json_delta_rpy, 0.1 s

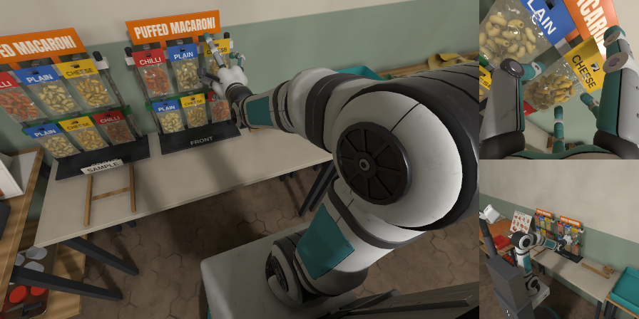R 648 2 315, 100 0 -6, 0 -100 0, 83, tips 0 -50 147, 98 -32 140, 29 40 146, -30 39 147, -97 -32 141. Base. Camera 12 162 680, 58 -20 -79, -33 -94 0

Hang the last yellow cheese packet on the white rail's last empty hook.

{"arm": {"grip": 0.43}}
